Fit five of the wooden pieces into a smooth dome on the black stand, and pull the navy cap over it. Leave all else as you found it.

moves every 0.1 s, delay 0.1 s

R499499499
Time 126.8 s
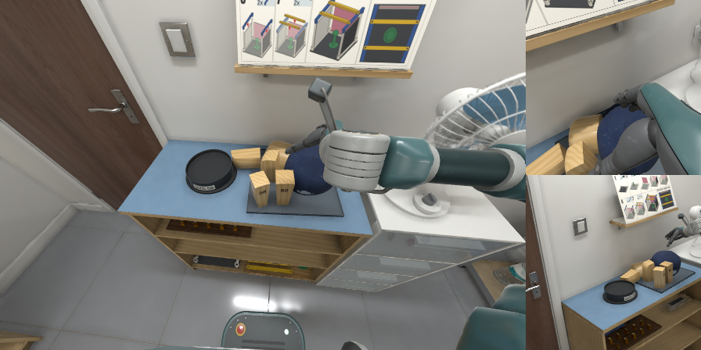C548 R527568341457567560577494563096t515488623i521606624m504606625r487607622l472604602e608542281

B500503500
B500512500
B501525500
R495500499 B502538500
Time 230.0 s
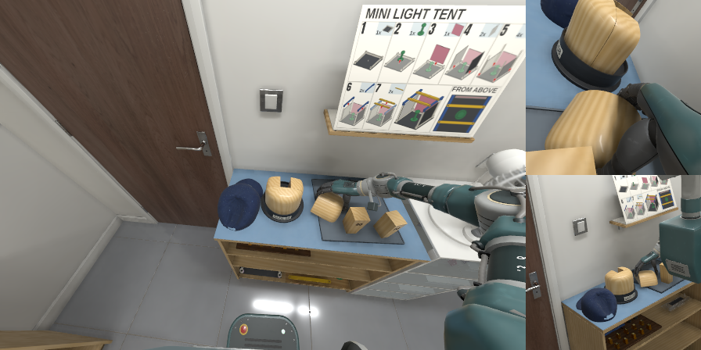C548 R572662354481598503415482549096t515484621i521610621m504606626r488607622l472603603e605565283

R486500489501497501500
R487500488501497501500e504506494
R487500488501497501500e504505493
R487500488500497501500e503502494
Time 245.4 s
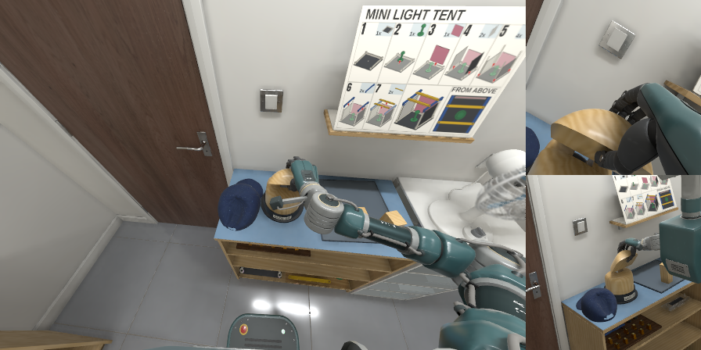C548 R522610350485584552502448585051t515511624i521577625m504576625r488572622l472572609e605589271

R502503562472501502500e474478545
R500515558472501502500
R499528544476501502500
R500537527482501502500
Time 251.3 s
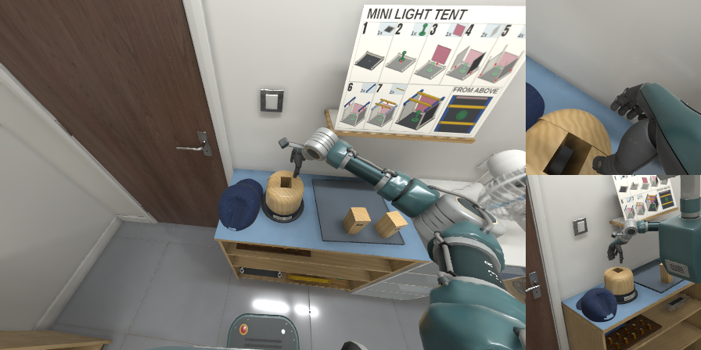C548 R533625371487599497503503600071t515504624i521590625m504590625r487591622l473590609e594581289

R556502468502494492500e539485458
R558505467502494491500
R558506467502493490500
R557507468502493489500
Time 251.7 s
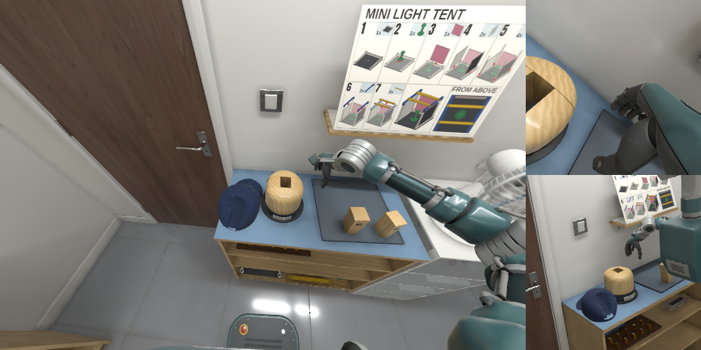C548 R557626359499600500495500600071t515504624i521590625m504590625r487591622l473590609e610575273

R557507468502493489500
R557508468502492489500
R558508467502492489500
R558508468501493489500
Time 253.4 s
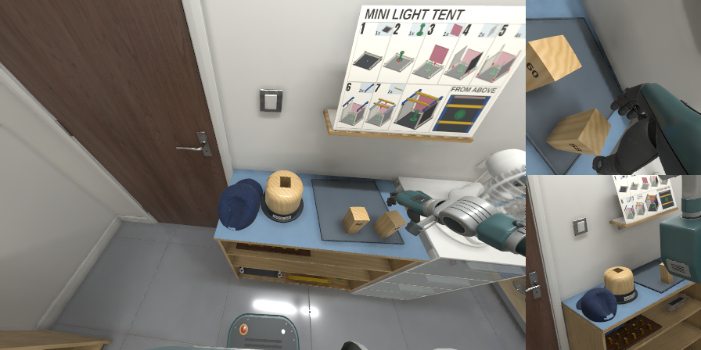C548 R620637327530595508473501596071t515504624i521590625m504590625r487591622l473590609e624552229

hold
hold
hold
R498510499t500506500i500495500m500495500r500496500l499493501
R498520498
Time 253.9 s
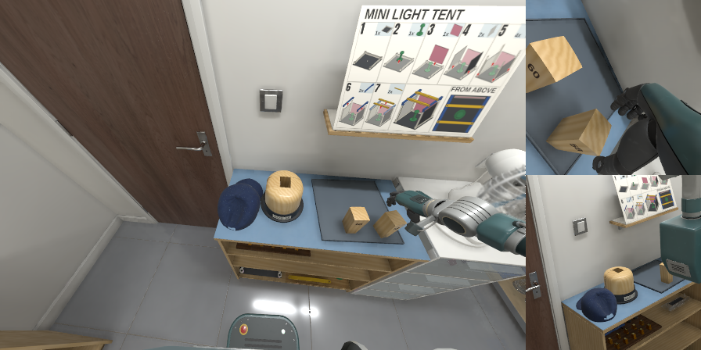C548 R620637327530595508473501596071t515504624i521590625m504590625r487591622l473590609e624552228

R499524498t500506500i500495500m500495500r500496500
R500520499501501500500t500505500i500495500m500495500r500495500l500496500
R498512498t500505500i500495500m500495500l500496500
Rt500504500i500495500m500495500r500495500
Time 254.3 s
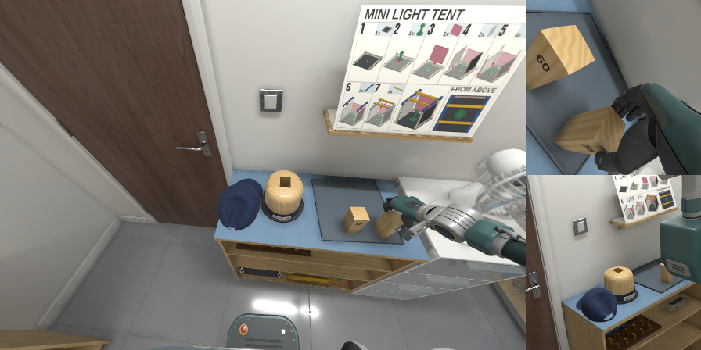C548 R620646327530595508474500596059t515510624i521584625m504584625r488586622l472582610e624555231

Rt500504500i500495500m500495500r500495500l500496500
R499499499t500499500i501500500m499500500r500495500l500498500
Rt501516498i500493499m500497499r500495500
Rt502533493i499485498m500493499
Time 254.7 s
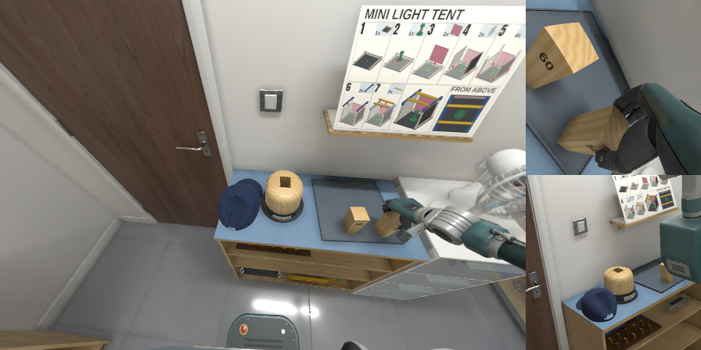C548 R620647326530595508474500597053t515512624i521580626m504579625r488579622l472577609e624555232

Rt504543487i499478496m500489498r500494499
Rr500493499
Rt503541486i500474494m501485496l500497500
Rr501493499
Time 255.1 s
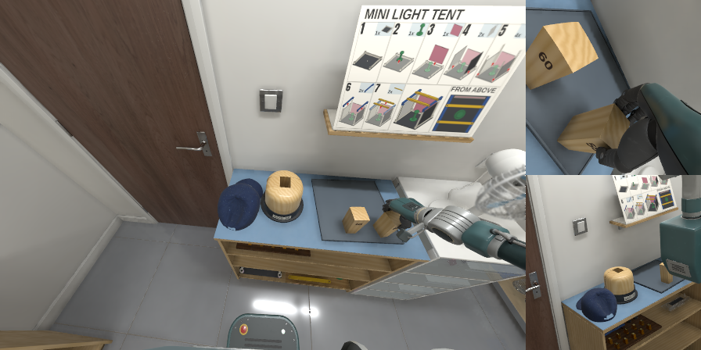C548 R620647327530595508474500597049t516516624i521581625m504580625r487577622l472577609e624556232

R499497499r501494499
R499493499t503541486i498474494
R498486499
R498483498r501499500
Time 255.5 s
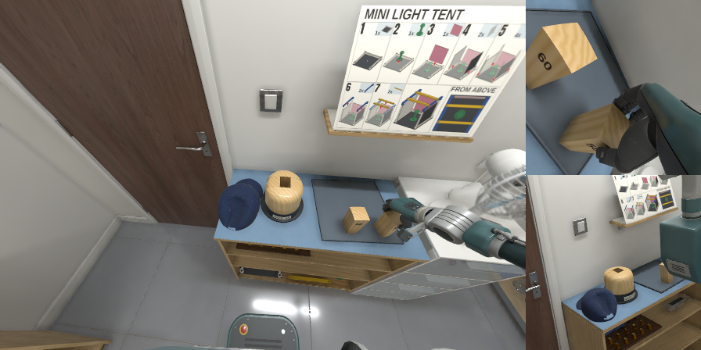C548 R620646327530595508474500597049t515516624i522580625m505580625r487572621l472575609e624555231

R498488498
R498495499
hold
hold
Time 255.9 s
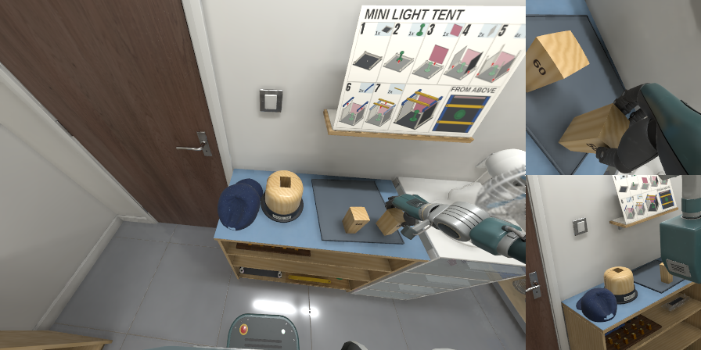C548 R620641326530595508474500597049t515516624i521580625m505580625r487572622l472575609e624553230

R496486500
R493472501
R486461506
R477457510500502500500
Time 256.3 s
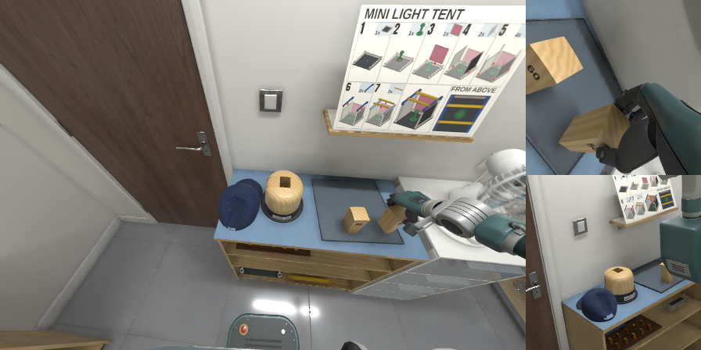C548 R619636327530595508474500597049t515516624i521580625m505580625r487572622l472575609e624552228

R466454515500503501500
R458454518500504501500
R449459519500506501500
R443465519500507501500
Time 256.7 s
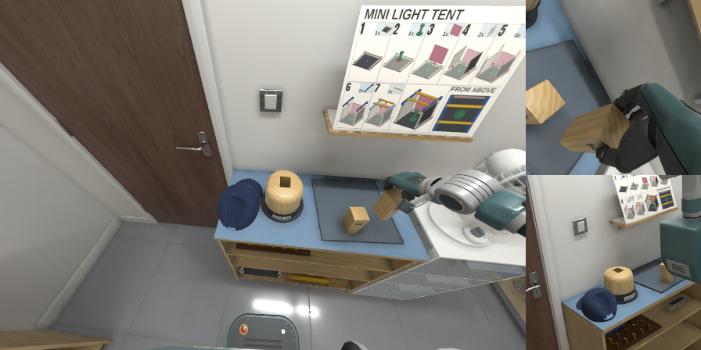C548 R606618333530595507478500597049t515516624i521580625m505580625r487573622l472575609e624553231

R438473518500507501500e495522546
R436478518500507501500e490520554
R434482518500507501500e485519559
R434485517500507501500t502541486e476520564
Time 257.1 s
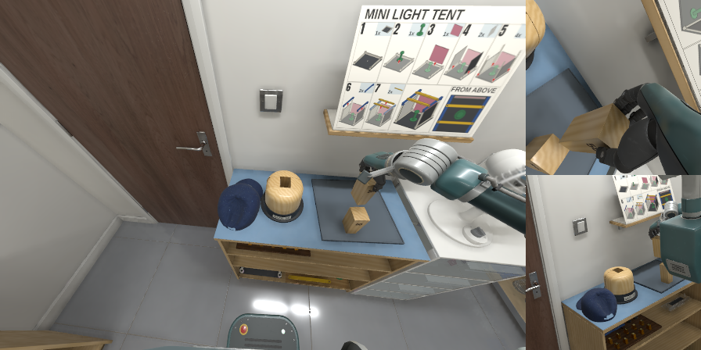C548 R582606341528596504488499599049t515516624i521580625m505580625r487573622l472575609e622562249

R434485517500507501500e469518565
R434485518500507501500e461512566
R434487519500506500500e456507563
R436489520500505500500e452504557
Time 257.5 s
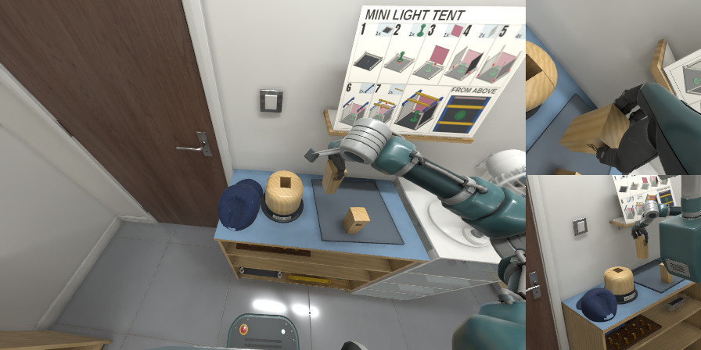C548 R555601348527596501498499600049t515516624i521580625m505580625r487573622l472575609e609569277

R442493519500504501500e452503547
R449499518500504501500e458503536
R460507515
R469514511
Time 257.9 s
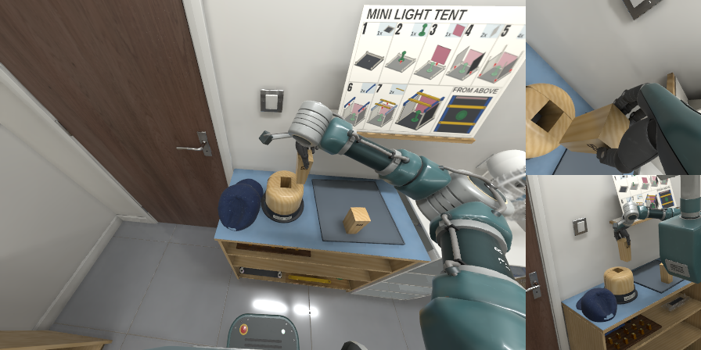C548 R529598357526597499506500600049t514516624i521580625m505580625r487573622l472575609e586571299

R481520506501501500500
R490521502
R497514500500500500500
R498504499
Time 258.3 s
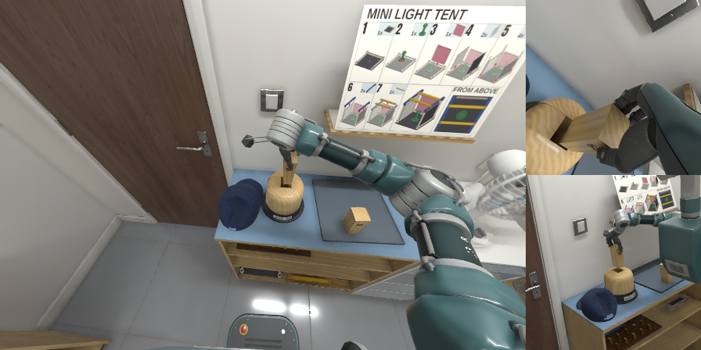C548 R522606360526597499507500600049t514516624i521580625m505580625r487573622l472575609e582575301

hold
hold
R498500500m499484496r502498499
R498502502498501501500
R498503503497501501500
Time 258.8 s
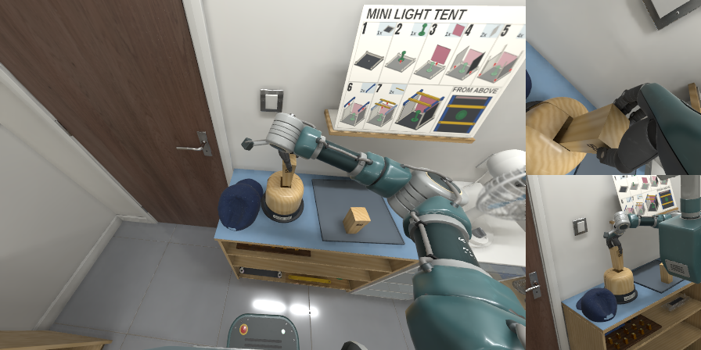C548 R522607360526597499506500600049t514516624i521580625m505580625r487573622l472575609e582575301

R498503503497501501500r501496500
R498504502497500501500
R499504502497500501500
R499503501498500500500r501501500
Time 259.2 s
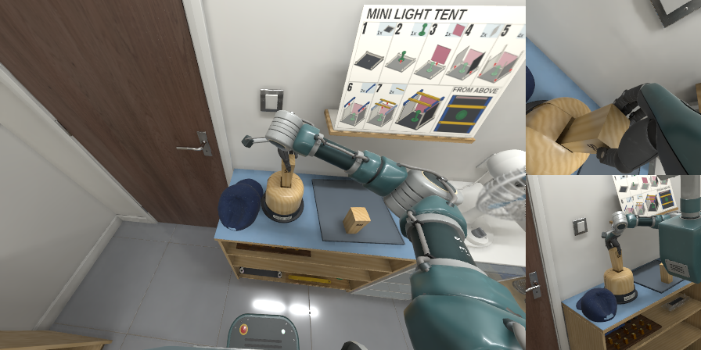C548 R522609362524597494507504600049t514516624i521580625m504580625r487572622l472575609e580575302

R499503500
R499502500
R499502500r501498499
R499502499502500500500
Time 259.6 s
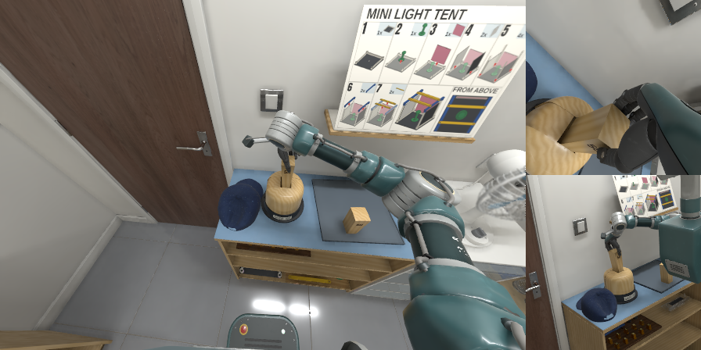C548 R522610362524597492507506600049t514516624i521580625m504580625r487573622l472575609e580576302

R498504496503500500500r501496499
R498504495504500499500
R499504496503500499500
R499504496503500500500r501498500
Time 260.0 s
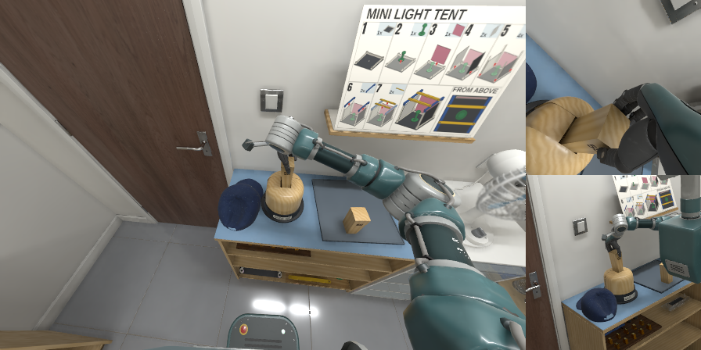C548 R521612362524597495507503600049t514516624i521580625m504580625r487572621l472575609e580577301

R499504497502500500500
hold
R498500498
Rt504541486r501499500
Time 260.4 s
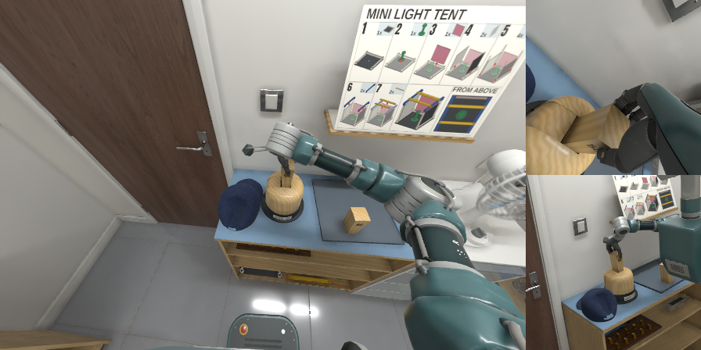C548 R522614361525597498507500600049t514516624i521580625m504580625r487573622l472575609e581578300

hold
R499501499
R500506498501500502500
R500512498501501503500
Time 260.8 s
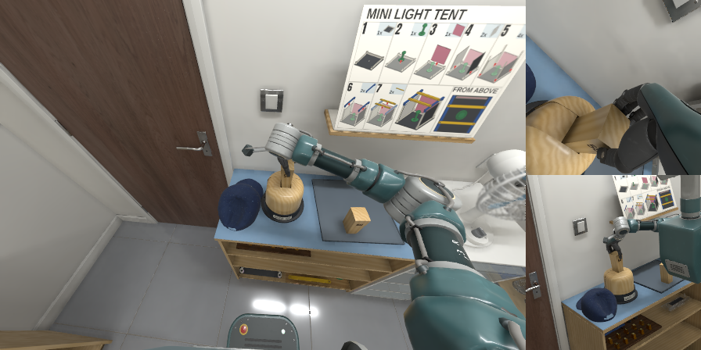C548 R521614361525597498507500600049t514516624i521580625m504580625r487573622l472575609e581578300

R500518498501500503500
R499523499e503508495
R499525499
R498523499
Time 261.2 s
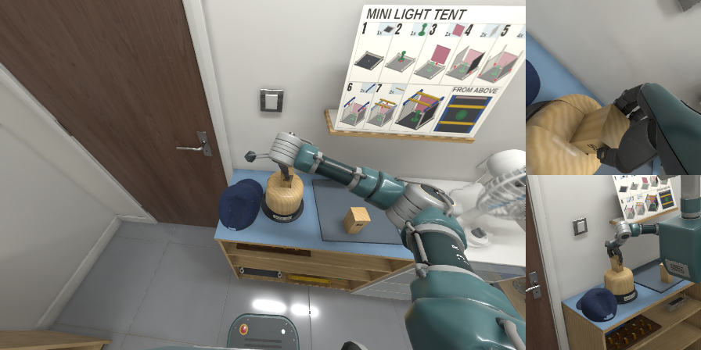C548 R522623361521598499507500600049t514516624i521580625m504580625r487573622l472575609e583583298

R499520499
R499516499
R499512499
R498508499
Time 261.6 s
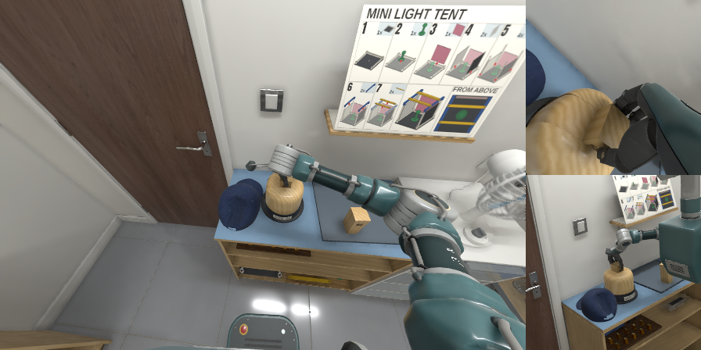C548 R522630361521598499507500600049t514516624i521580625m504580625r487573622l472575609e583586296

R498504499
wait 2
R499501499t503536490i499480497m501489498
Rt503528495i499491498m501492498r501501500
Rt502500502i500517497m500510498r501512500l499507499
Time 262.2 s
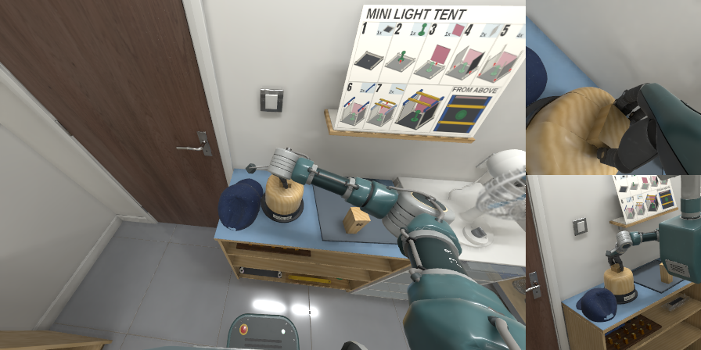C548 R521632361521598499507499600049t514516624i520580625m504581625r487573622l472575609e582587296

Rt502464494i500536490m500530493r500534495l499518497
Rt502449484i501545483m500541487r499544489l495538485
Rt501454481i501533484m500538485r500539485l496538480
Rt497478486i501516490r500524488l498530478
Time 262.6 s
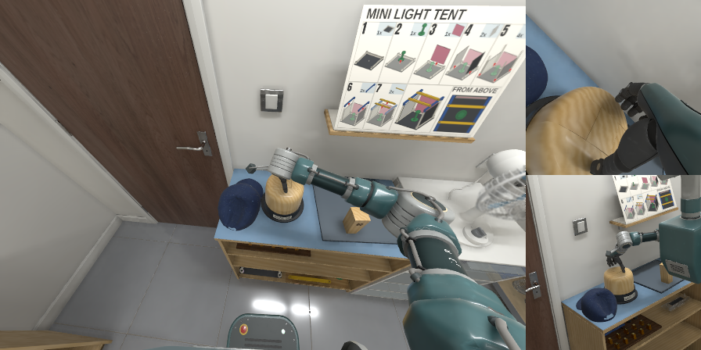C548 R522633361521598499507500600096t516477618i521620613m504615616r487611616l469603602e582587296

Rt499493494l502513488
Rt500498497r500507496l502506493
R498496499
R494488499
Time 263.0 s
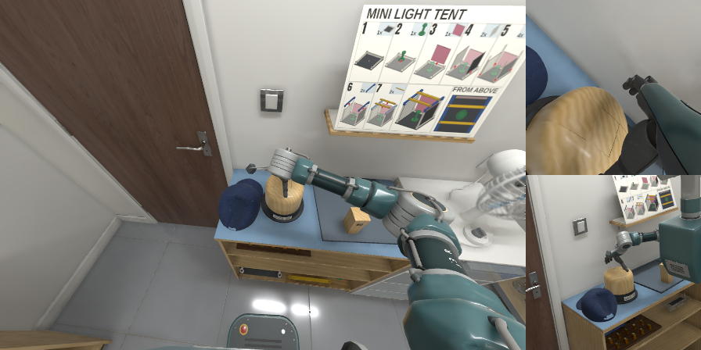C548 R522633361521598499507500600096t515464607i521629607m504630608r487629606l469624585e582587296

R487483498501498500500
R474488496501490501500
R464497494501481501500e492497506
R461504494502475501500e495498503
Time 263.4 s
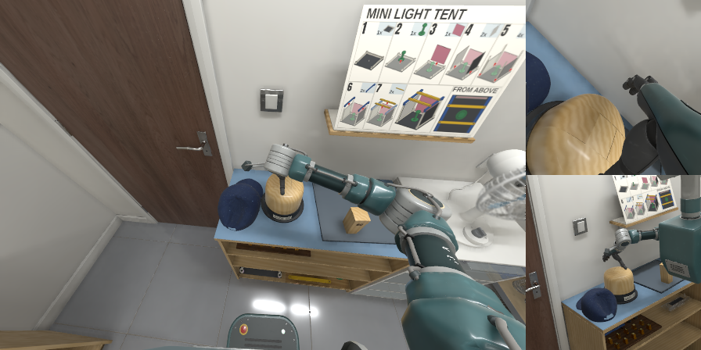C548 R516628361521598501502499600096t516464606i521629607m504630608r488631605l469625583e580586298

R464508495503471500500
R467510495503469500500
R469510495503469499500
R470510495503470498500
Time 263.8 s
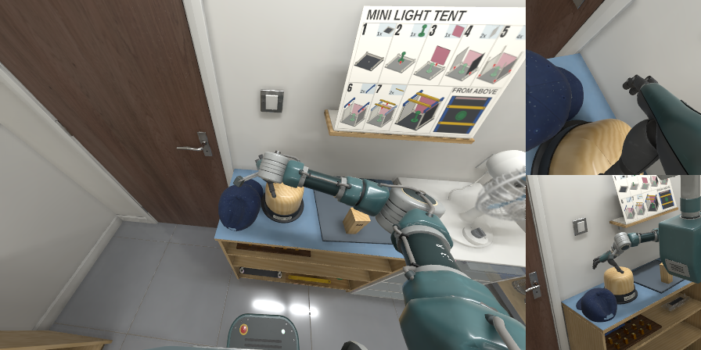C548 R502631359518598512463496593096t516464606i521630607m504630608r488631605l469625583e579586299

R469510495503470497500
R469510495504470496500e493494507
R470512495504470496500e492492508
R470514496504470495500
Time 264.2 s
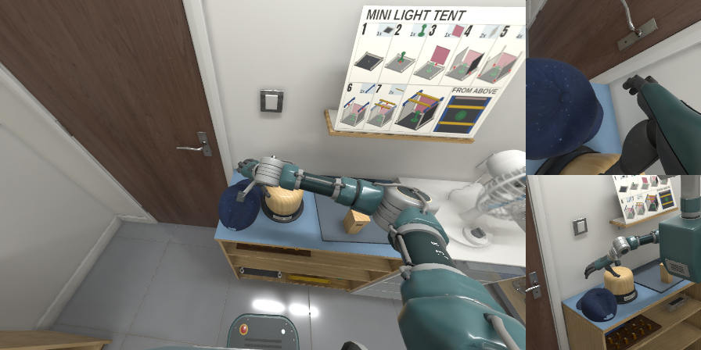C548 R489635358515596523427495568096t516464606i521630607m504630608r488631605l469625583e577585300

R471516498505471494500
R474519500504475494500
R480519501503482495500
R488511501502490497500
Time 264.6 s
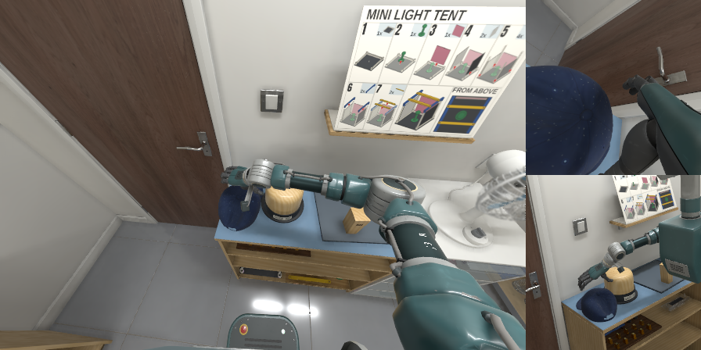C548 R477642358511593534406499533096t516464606i521630607m504630608r488631605l469625583e570582305

R496503499
hold
hold
hold
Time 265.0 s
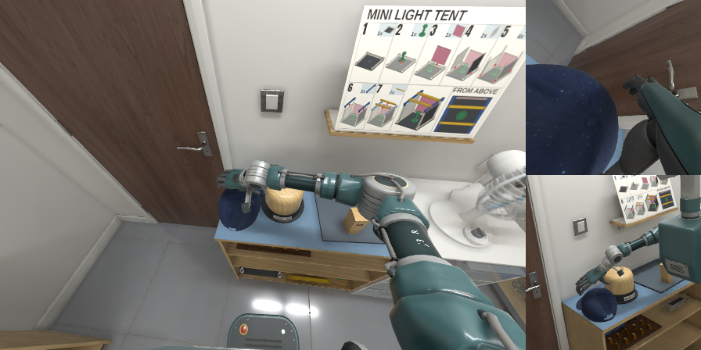C548 R475645358510592537403501524096t516464606i521630607m504630608r488631605l469625583e568582306

R498510500500499500500
R498520501500497500500
R499524501
R499521500
